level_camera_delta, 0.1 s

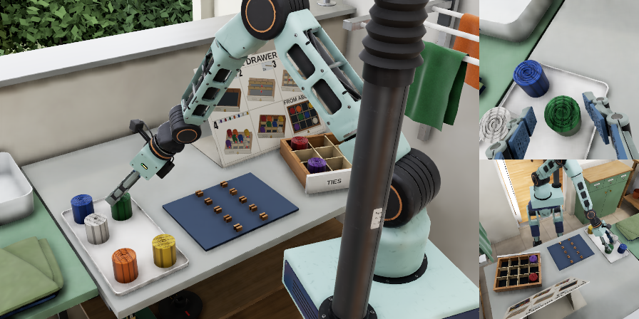R -285 729 1071, -61 76 21, 32 0 95, 68. Base. Camera 816, 1 51 86, 100 -1 0

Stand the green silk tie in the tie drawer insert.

R499512500500500500500 B500500500
